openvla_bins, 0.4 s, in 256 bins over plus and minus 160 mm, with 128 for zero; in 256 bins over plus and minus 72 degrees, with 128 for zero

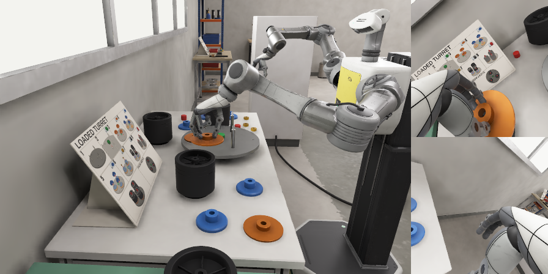R 318 -362 1765, 0 93 38, -58 -31 76, 72, tips 11 7 134, 26 95 135, 7 94 135, -11 43 71. L 6 -10 1002, 0 93 37, 100 3 -8, 31, tips 15 -26 134, 27 -74 135, 6 -73 135, -11 -46 60. Base. Camera 568, 0 -93 -38

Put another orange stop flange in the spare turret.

128 128 128 128 128 128 176 128 128 128 128 128 128 128 128 128 128 128 128 160 99 188 127 139 133 39 128 128 128 128 128 128 128 128 128 128 128 128 128 128 128
